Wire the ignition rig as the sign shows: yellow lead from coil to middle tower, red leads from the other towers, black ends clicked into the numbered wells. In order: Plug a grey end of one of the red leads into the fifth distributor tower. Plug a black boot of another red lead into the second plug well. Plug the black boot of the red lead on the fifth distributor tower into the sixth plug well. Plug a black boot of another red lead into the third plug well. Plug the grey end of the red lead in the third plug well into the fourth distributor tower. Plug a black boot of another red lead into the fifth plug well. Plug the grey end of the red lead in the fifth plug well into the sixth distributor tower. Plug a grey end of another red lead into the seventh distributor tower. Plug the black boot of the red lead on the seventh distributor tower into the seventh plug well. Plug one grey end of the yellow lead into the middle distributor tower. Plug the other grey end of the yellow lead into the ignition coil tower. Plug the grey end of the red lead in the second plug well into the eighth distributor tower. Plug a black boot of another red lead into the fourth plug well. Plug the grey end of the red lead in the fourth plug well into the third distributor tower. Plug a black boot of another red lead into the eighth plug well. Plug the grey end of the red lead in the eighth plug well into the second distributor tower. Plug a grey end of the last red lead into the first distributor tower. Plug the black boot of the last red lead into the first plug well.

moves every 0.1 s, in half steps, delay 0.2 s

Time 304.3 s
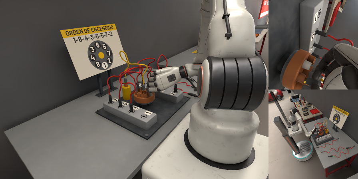C525 R516595462443538573423508436000t518554653i525584656m509564589r486561579l468559572e565472390

R496528501
R498498501
hold
hold
hold
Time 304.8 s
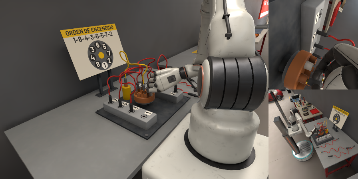C525 R516595462444539573423507436000t519554653i526583656m509564589r486561579l468559572e565472390

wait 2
R500502500t509525486i506475484
Rt504512494i502487493
R500498500t500499500i500499500
Ri500501500
R499498498t500499500i500502500
R494490500497500497500t501499500i500502500
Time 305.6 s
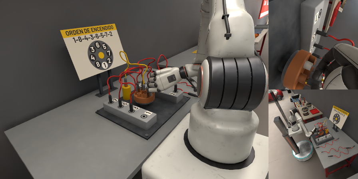C525 R516595462443539573423508436001t518552653i525584657m509564589r486561579l468559572e565471390

R492482499494502492500t501497500i500503500
R489476499491502492500i500503500
R490478498491500492500t500497499
R493486498495500494500
Rm500500501r500500501l500500501
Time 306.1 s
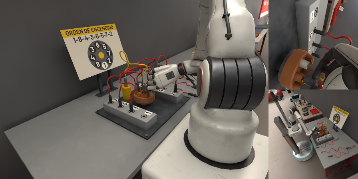C525 R515592462446545571423508437007t519548653i525588657m509564589r486561579l468559572e562467385

Rt502498501m500499507r500499502l500499502
Rt504498501m500499508r500497509l501497507
Rt506502502i500497500m500498515r500497514l502497512
Rt503505501i500495500r500498511
Ri500495500
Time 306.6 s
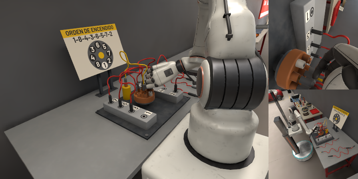C525 R514591462447547571423509437009t523545654i525588657m509562598r486558588l469556579e561466384

Rt500499500i500495500
Ri501495500
Ri501495500
Ri501495500
Ri500495500
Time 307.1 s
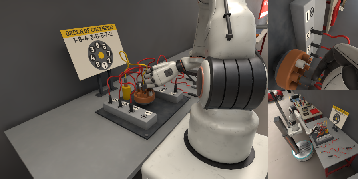C525 R514591462447547571423509437004t524546655i526580657m509561605r486557594l470556585e561466384

Rt501510497i501493496m500501498r500500498l500500498
Rt502519492i502487491m500500495r500500496l501500496
Rt503526488i504480486r500500496
Rm500500495r500500496l501501496
Rt504526487i505477486m500500495r500500496l501501496
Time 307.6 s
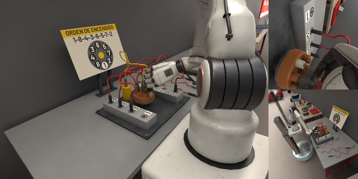C525 R514591462447547571423509437000t524549654i526577656m509562602r486557591l470556582e561466384

Rt504528485i505475483r500501496
Rt505530483i506473481m500500496r500501496l500501497
Rm500500496r500501496l500501497
R500498500i506473482m500500496r500501496l500501497
R502496499500500503500m500500496r500501496l500501497
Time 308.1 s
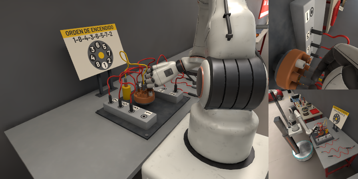C525 R514591462447547571423508437000t523550655i526577656m510562595r486558585l470557576e561466384

R506496498502500509500
R510496497506500516500t505530482m500501497r499502498l500501498
R512498495507500520500
R510498497506500519500i506472481m500502499r499502499
R509498498503500510500
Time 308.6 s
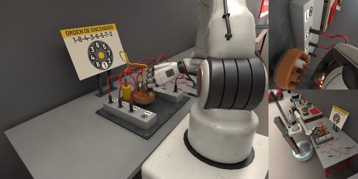C525 R516590462443541571422503437000t524550655i526577657m510562590r486559580l469559572e565470388

hold
R502498499500500500500
hold
R502500499
R500504497
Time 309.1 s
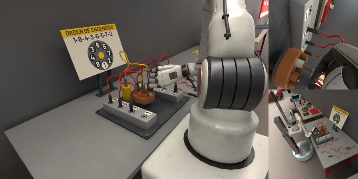C525 R516590461440535572423498437000t524550655i526577657m510564589r485561580l469559572e567472390

R500508497
R499512498
R499516498
R497518500
R497520500
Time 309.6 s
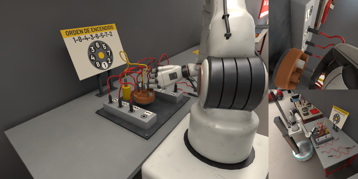C525 R516590461440535572423498437000t523550655i526578657m510564589r485561580l469559572e567472391

R498524501
R498522501
R497526500
R497530500
R500500503
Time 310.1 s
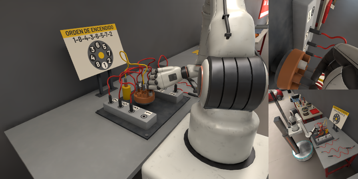C525 R516592461440535572423498437000t521550655i526578657m510564589r485561580l469559572e567473392

R501494502
Rt509531482
R502500499
hold
hold
